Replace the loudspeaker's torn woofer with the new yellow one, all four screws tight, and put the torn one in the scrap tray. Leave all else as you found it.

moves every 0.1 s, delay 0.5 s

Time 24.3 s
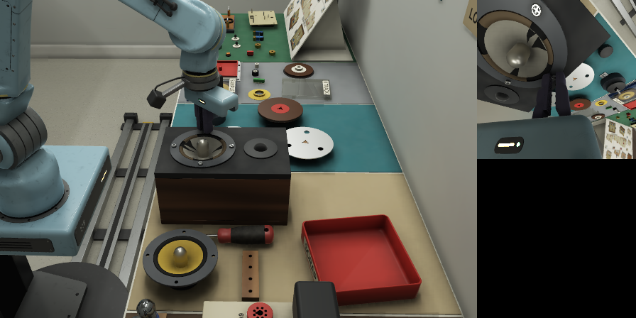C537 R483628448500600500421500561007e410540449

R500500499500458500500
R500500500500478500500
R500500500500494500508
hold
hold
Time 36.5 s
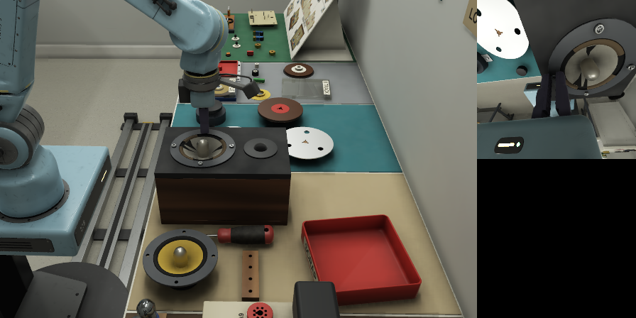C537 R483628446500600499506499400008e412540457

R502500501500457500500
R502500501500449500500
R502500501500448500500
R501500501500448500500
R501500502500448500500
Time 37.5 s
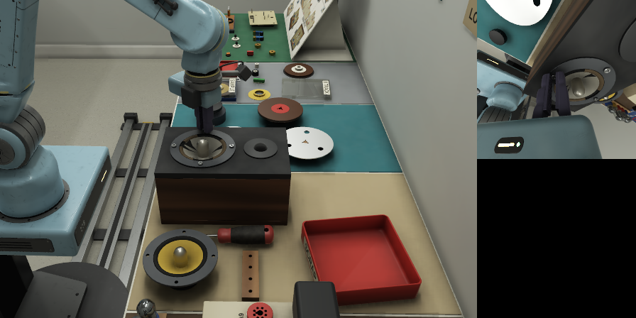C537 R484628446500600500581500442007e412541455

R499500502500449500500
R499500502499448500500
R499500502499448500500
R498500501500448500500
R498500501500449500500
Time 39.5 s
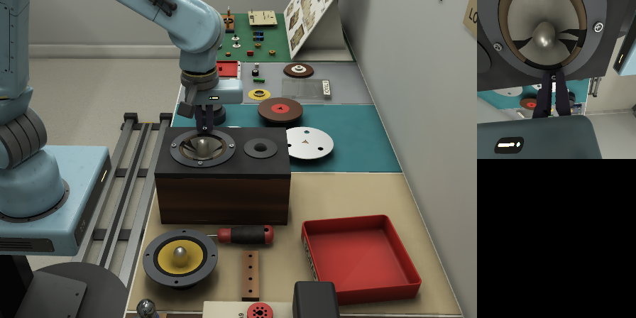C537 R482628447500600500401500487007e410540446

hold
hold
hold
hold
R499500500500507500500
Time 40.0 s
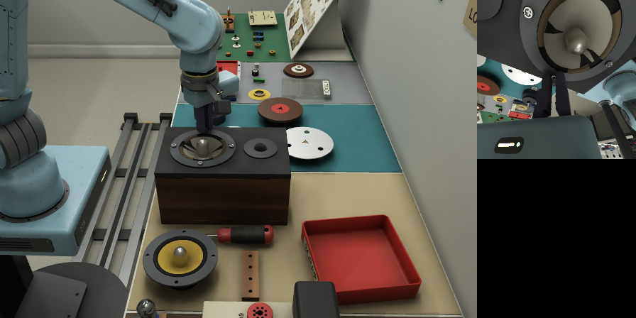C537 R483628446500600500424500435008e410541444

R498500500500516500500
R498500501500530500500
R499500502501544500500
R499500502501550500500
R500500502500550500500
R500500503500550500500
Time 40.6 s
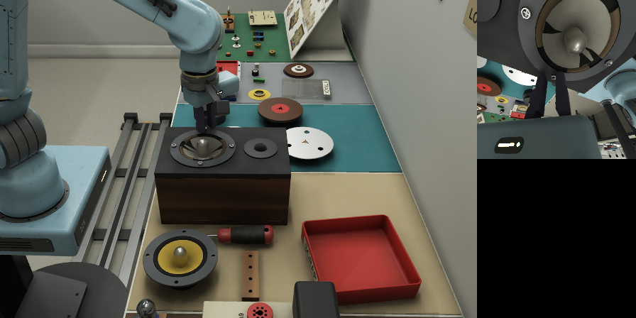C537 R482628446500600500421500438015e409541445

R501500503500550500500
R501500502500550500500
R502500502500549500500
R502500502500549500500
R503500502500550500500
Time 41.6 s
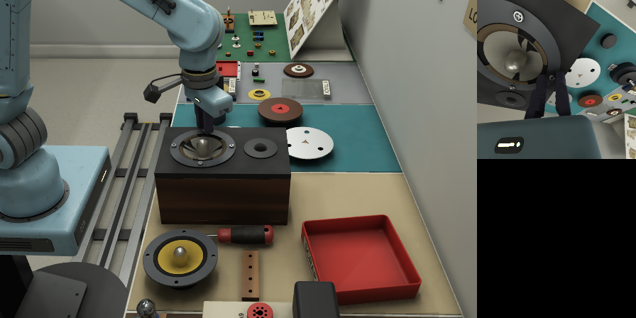C537 R482628448500600500449500586015e410540450

R502500499501552500500
R502500498501552500500
R502500497500552500500
R501500497500552500500
R500500497501552500500
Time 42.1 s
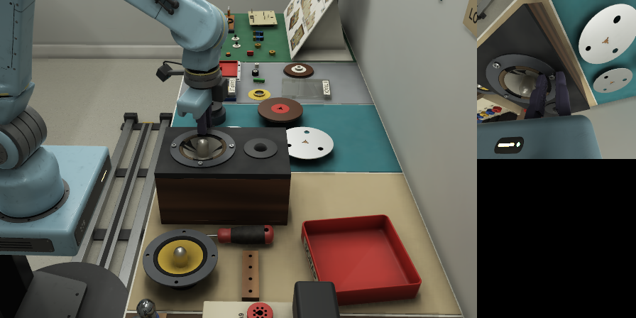C537 R484628448501600500541500591015e411540452

R500500497501552500500e500500500
R499500498500552500500
R499500497500552500500
R498500498500552500500
R498500498501552500500
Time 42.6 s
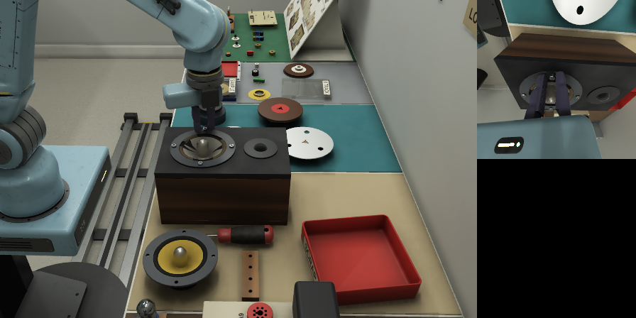C537 R485628447501600500598499517015e412541454

R497500499501550500500
R497500501500546500500
R498500502500536500500
R499500501500519499500
R500500501500505500491
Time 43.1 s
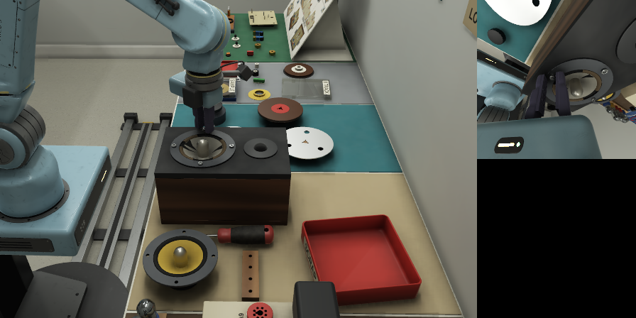C537 R484628446500600499570500428015e412541455

R500500501500500500500
R500500501
hold
hold
R500500500500500500497
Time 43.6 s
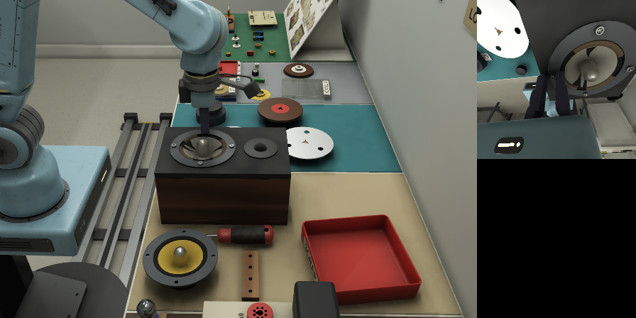C537 R483628446500600500507500400015e411540457

hold
hold
R501500500500478500500
R501500501500457500500
R502500501500449500500
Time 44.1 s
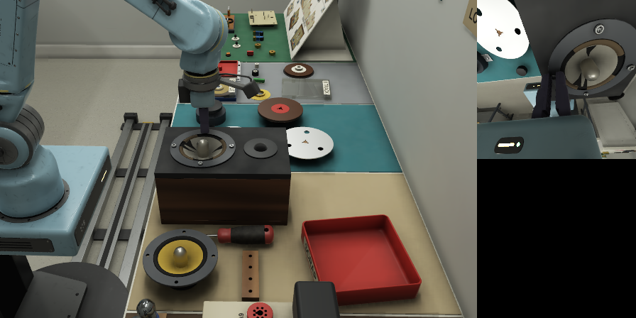C537 R483628446500600500506500400008e411540457

R501500501500448500500
R501500501499448500500
R501500502499448500500
R501500502499448501500
R500500502500449501500
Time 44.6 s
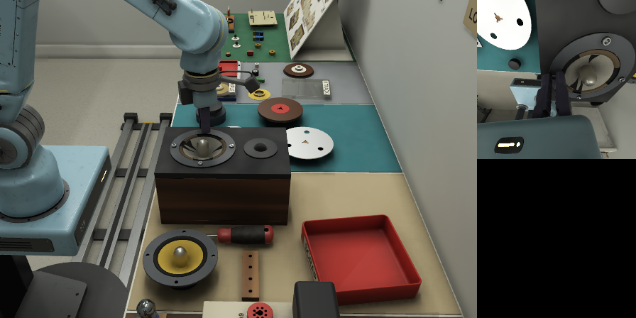C537 R484628446500600500537500407007e411540457

R500500502500448500500
R500500502500449500500
R499500502499448500500
R499500502499447500500
R499500502500447500500
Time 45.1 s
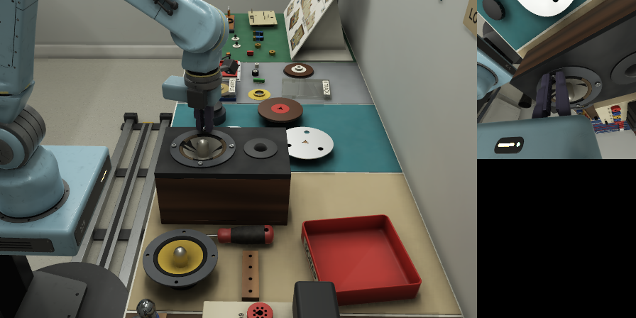C537 R484628447500600500597500478007e412540455

R499500501500448500500
R498500501500449500500
R498500501500448500500
R498500501499448500500
R498500500499448500500
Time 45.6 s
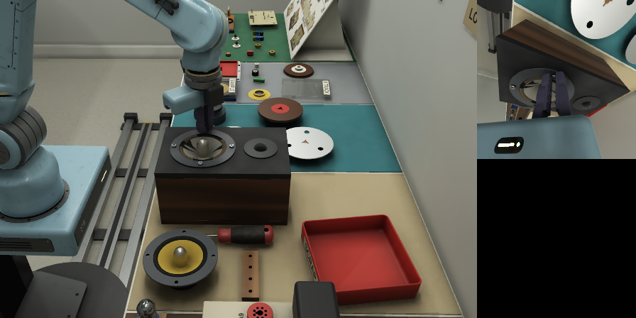C537 R484628448500600500574500568007e411540453

R498500500500448500500
R498500500500449500500
R499500499500449500500e498500492
R499500499500448500500
R499500499500447500500
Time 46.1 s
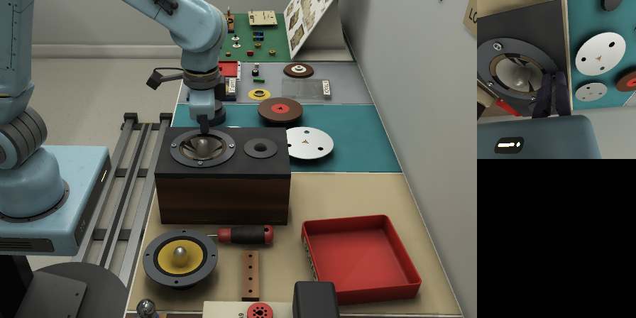C537 R483628448500600500486500599007e410540451

R499500499500448500500
R500500499500449500500
R500500499500448500500
R501499498500448500500
R501499499500457500500
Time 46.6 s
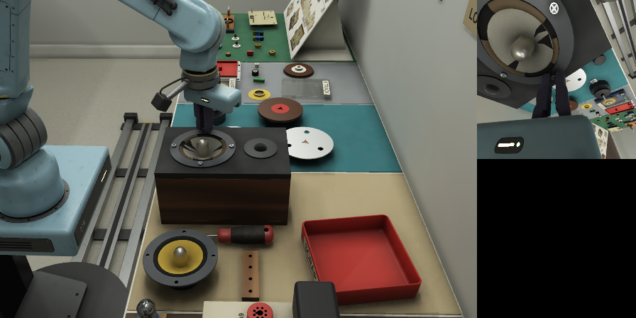C537 R482627447499600500410500544007e410540448

R500499499500478500500
R500499500
hold
hold
hold
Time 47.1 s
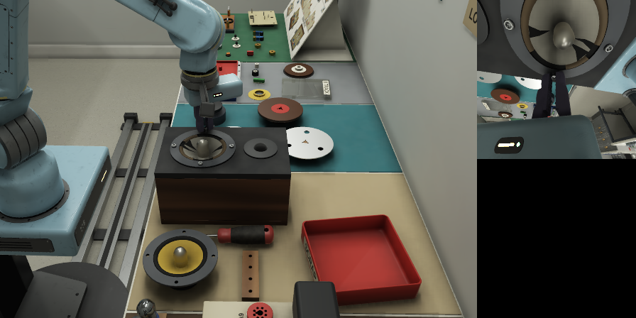C537 R482627447500600500413499451007e410541445

R500493500
R500486498500502500500
R503480492500512500500
R507480483500524500500
R511486473500537500500
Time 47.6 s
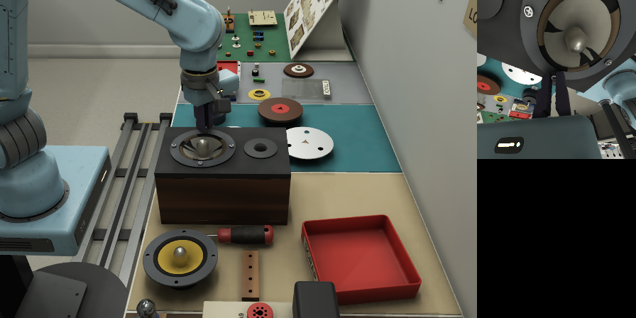C537 R483627447500600500424499435007e409541445

R513495465500548500500
R516500462500553500500
R516501462500554500500
R517501462500554500500
R516500462500553500500
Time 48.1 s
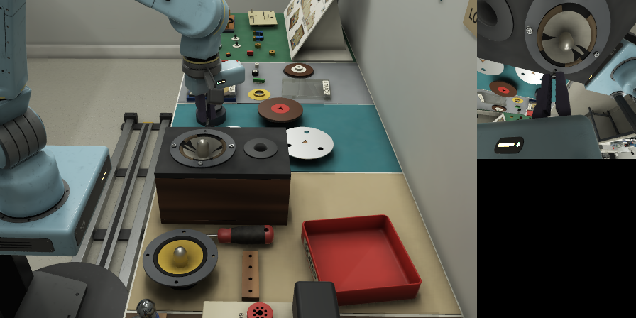C537 R485619442500600500410500456007e408540445

R517500462500553500500
R517501462500553500500
R517502461500554500500
R517504462500553500500
R516516465500548500500
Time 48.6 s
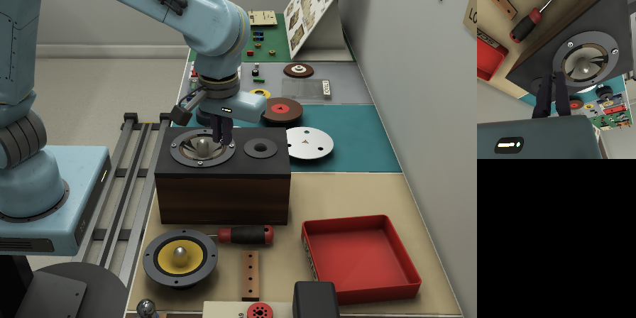C537 R493618421499600500414499551007e416544439

R514531470499541500500
R508545482499525500500
R503551494500509499500
R500547499500502499500e510510490
R500537500e508509491
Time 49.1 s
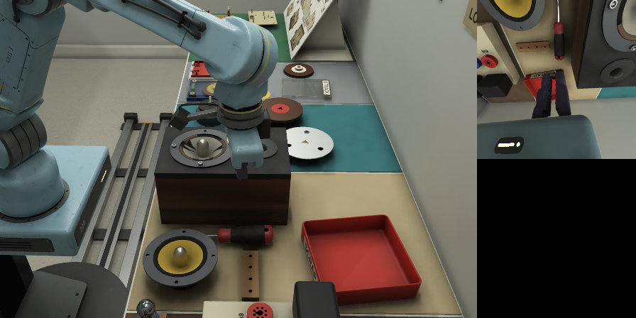C537 R502620401500600501495499600007e428551433

R500526501
R499517500
R499508500
hold
hold
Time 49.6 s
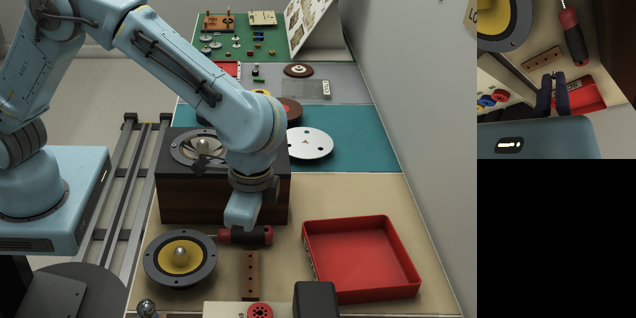C537 R505643394500600501526499597007e438559427

hold
hold
hold
hold
R501504500
R502509501500500501500
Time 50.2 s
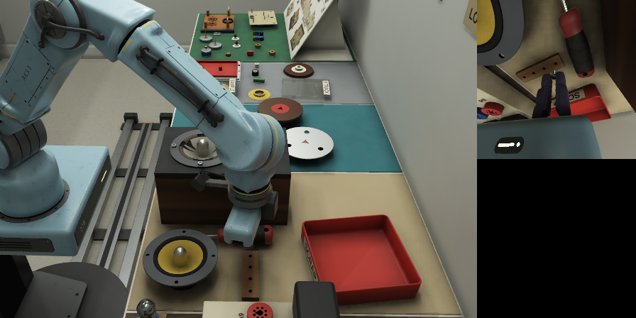C537 R505649394500600500526500597007e440561426

R502511501
R501509500
R500506500
R500502500
hold
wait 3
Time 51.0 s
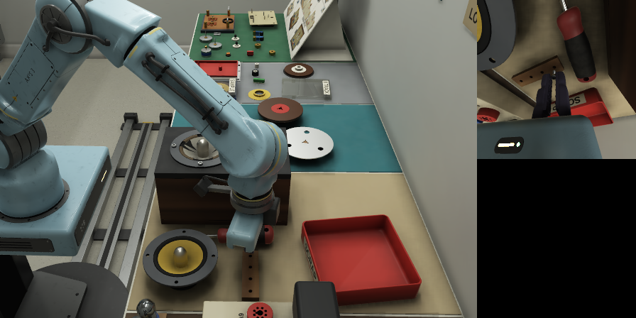C537 R506653394500600500526500597007e442562425

hold
R500501500
R500503500
R499504501
R500503501
R500502500499500499500
R500503500
R500502500500500500500
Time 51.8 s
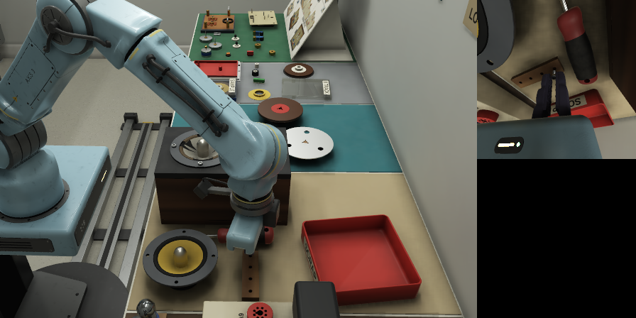C537 R506654394500600500526500597007e442563425

R500502500
R500502500
R500502500
R500503500
R500503500
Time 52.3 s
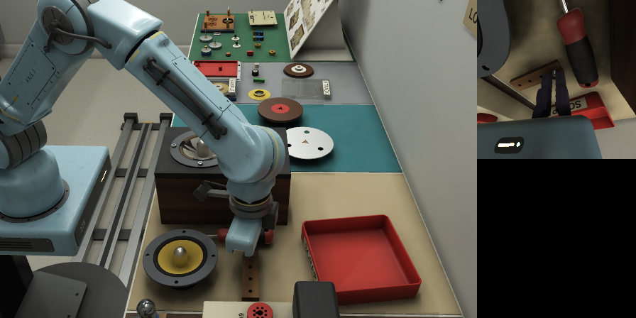C537 R506656395500600500526500597007e442563425

R500502500
R500501500
hold
hold
R500500500500500500507
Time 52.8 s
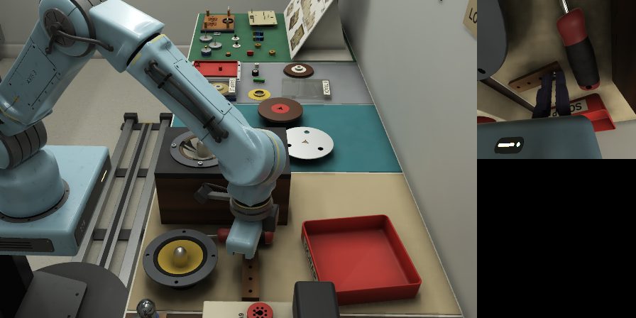C537 R506657395500600500526500597007e443563425

hold
hold
hold
hold
hold
R500495501
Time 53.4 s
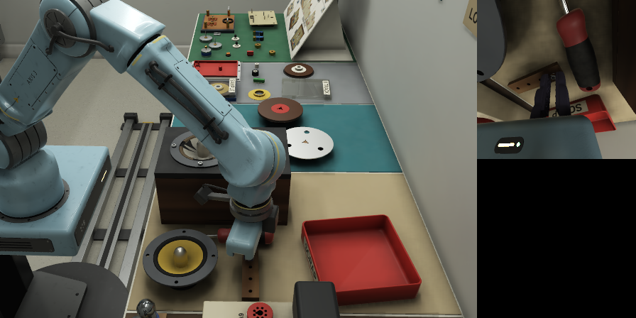C537 R506657395500600500526500597014e443564425

R500487502
R500473501
R500461500
R500452499
R500447500500502500505
R499446506500512500500
R498452514500523500500
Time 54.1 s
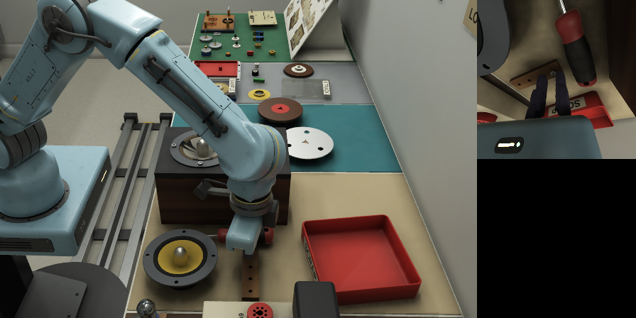C537 R506653395500600500526500597015e442563425

R497469522500535500500
R496485527501544500500
R496495529501547500500
R496498528500547500500
R495500528500547500500
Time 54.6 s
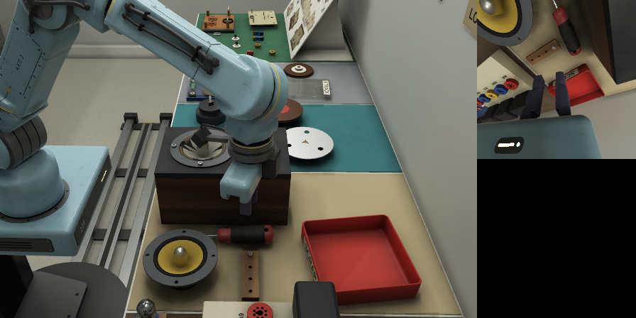C537 R505627397500600500538500593019e435555430

R494500527501546500500
R494500526501546500500
R494500527500547500500
R493500528500546500500
R492502527501546500500
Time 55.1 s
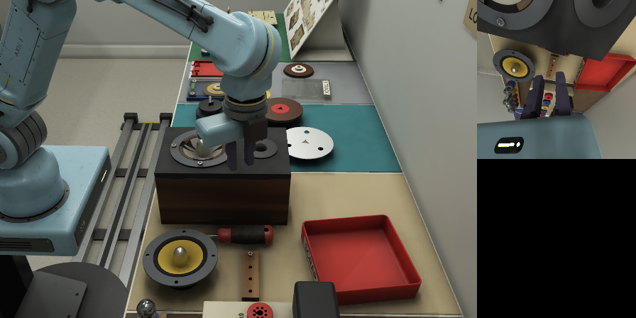C537 R503620411500600499593500536020e431550442

R493505526501545500500
R495508519500532500500
R497511509500515500500
R499510502
hold
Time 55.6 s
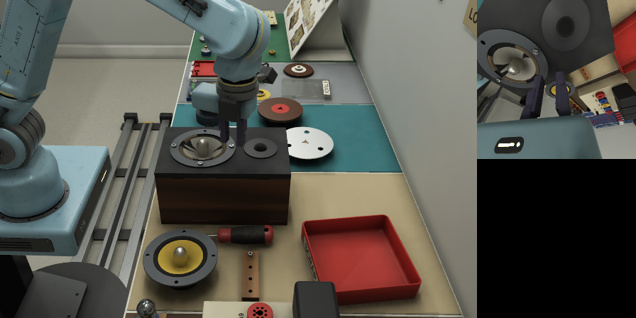C537 R499620426500600500588500453020e427547453

R500501500500500500500
hold
hold
hold
hold
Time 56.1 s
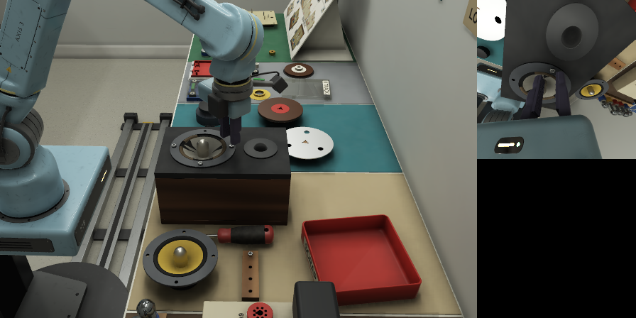C537 R498625432500600500564500423020e426546459

R500504501
R500508502
R500509502
R500506502
R499503501
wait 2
R499501501500500500487
hold
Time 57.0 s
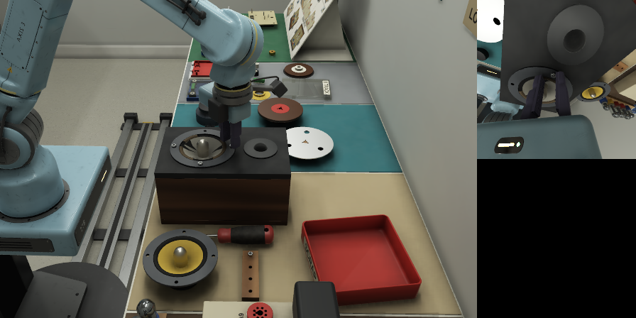C537 R498627433500600500564500423020e427547459

hold
hold
hold
hold
R500500501500500500497
